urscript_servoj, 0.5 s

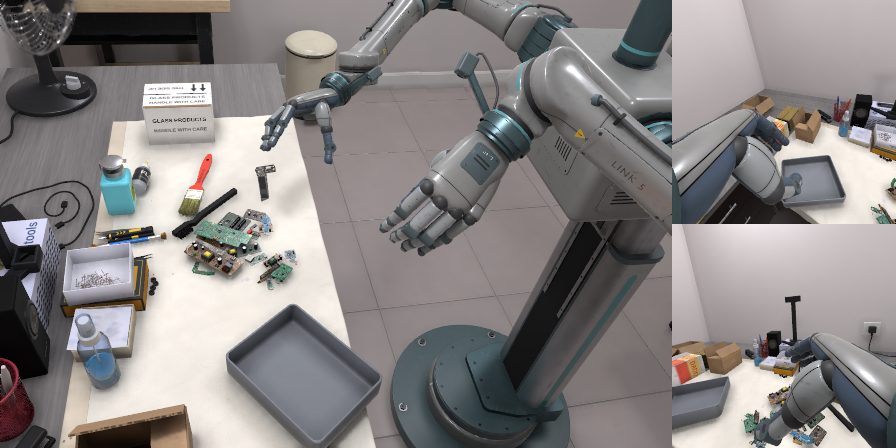R joints 106 63 63 116 17 10 -61, 579 -57 191, 18 76 -62, 94 6 34, 93, tips 15 -10 122, 21 103 119, 4 105 123, -13 105 119, -28 102 98. L joints 141 77 69 132 33 112 -103, 492 264 326, 44 -23 -87, -57 -82 -7, 44, tips 15 -18 122, 21 -77 123, 4 -78 123, -12 -80 120, -28 -81 106. Torso joints 720. Camera 681 727 766, -17 -71 -69, -99 15 8
servoj([1.8484, 1.1016, 1.1002, 2.0208, 0.2988, 0.1702, -1.0678]) # right
rq_move(0) # right
set_thumb([0.015, -0.010, 0.122]) # right
set_index([0.021, 0.103, 0.119]) # right
set_middle([0.004, 0.105, 0.123]) # right
set_ring([-0.013, 0.105, 0.119]) # right
set_little([-0.028, 0.102, 0.098]) # right
servoj([2.4624, 1.3517, 1.2034, 2.3033, 0.5715, 1.9549, -1.8049]) # left
rq_move(135) # left
set_thumb([0.015, -0.018, 0.122]) # left
set_index([0.021, -0.077, 0.123]) # left
set_middle([0.004, -0.078, 0.123]) # left
set_ring([-0.012, -0.080, 0.120]) # left
set_little([-0.028, -0.081, 0.106]) # left
set_torso([0.720])

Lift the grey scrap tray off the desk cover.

servoj([1.9222, 0.8011, 1.0330, 1.9026, 0.3714, 0.6003, -1.0732]) # right
servoj([2.3674, 1.1476, 1.0383, 2.2274, 0.4898, 1.9883, -1.9081]) # left
rq_move(124) # left
set_thumb([0.015, -0.016, 0.122]) # left
set_index([0.021, -0.079, 0.123]) # left
set_middle([0.004, -0.079, 0.123]) # left
set_ring([-0.012, -0.079, 0.120]) # left
